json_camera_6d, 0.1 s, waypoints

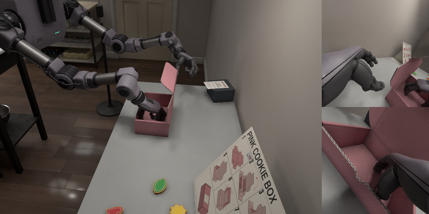R -41 61 1144, -1 83 55, 98 -12 19, 71, tips 14 2 124, 24 88 125, 5 88 125, -11 40 65, -27 38 59. L 119 -169 1256, -26 87 -41, -91 -9 40, 58, tips 15 -10 125, 24 -83 125, 5 -83 125, -11 -40 66, -27 -38 59. Base. Camera 1506, 2 -83 -56
{"right": {"position": [-0.041, 0.061, 1.144], "rotation": [-0.220, -0.539, 0.813, 0.976, -0.115, 0.187], "gripper": 0.071, "thumb": [0.014, 0.002, 0.124], "index": [0.024, 0.088, 0.125], "middle": [0.005, 0.088, 0.125], "ring": [-0.011, 0.040, 0.065], "little": [-0.027, 0.038, 0.059]}, "left": {"position": [0.119, -0.169, 1.256], "rotation": [-0.312, -0.478, -0.821, -0.914, -0.085, 0.397], "gripper": 0.058, "thumb": [0.015, -0.010, 0.125], "index": [0.024, -0.083, 0.125], "middle": [0.005, -0.083, 0.125], "ring": [-0.011, -0.040, 0.066], "little": [-0.027, -0.038, 0.059]}, "base": [0.000, 0.000, 0.000]}

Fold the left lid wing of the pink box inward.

{"right": {"position": [-0.046, 0.070, 1.154], "rotation": [-0.228, -0.545, 0.807, 0.974, -0.122, 0.192], "gripper": 0.067, "thumb": [0.015, 0.006, 0.124], "index": [0.024, 0.088, 0.126], "middle": [0.005, 0.088, 0.125], "ring": [-0.011, 0.040, 0.065], "little": [-0.027, 0.038, 0.059]}, "left": {"position": [0.125, -0.164, 1.250], "rotation": [-0.247, -0.512, -0.823, -0.940, -0.079, 0.331], "gripper": 0.057, "thumb": [0.015, -0.010, 0.125], "index": [0.024, -0.083, 0.125], "middle": [0.005, -0.084, 0.125], "ring": [-0.011, -0.040, 0.065], "little": [-0.027, -0.038, 0.059]}, "base": [0.000, -0.001, 0.000]}
